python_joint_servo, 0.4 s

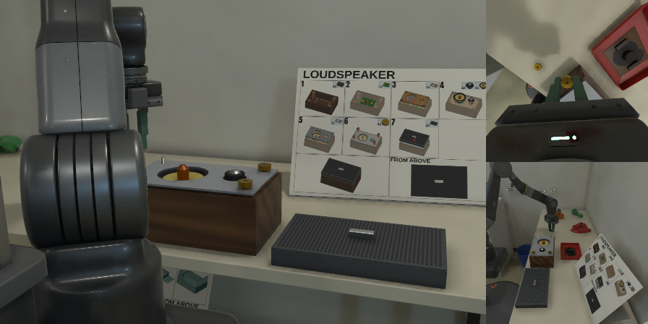R joints -32 36 83 0 60 -19, 520 216 142, 0 0 -100, 78 -63 0, 23. Torso joints 411. Base. Camera -392 -328 381, 91 32 -26, 32 -95 -1
arm.servo_j([-0.567, 0.634, 1.453, 0.000, 1.054, -0.328])
arm.gripper.move(0.023)
torso.move(0.411)
base.move(0.000, 0.000, 0.000)

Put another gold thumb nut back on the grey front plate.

arm.servo_j([-0.495, 0.584, 1.484, -0.001, 1.074, -0.692])
arm.gripper.move(0.000)
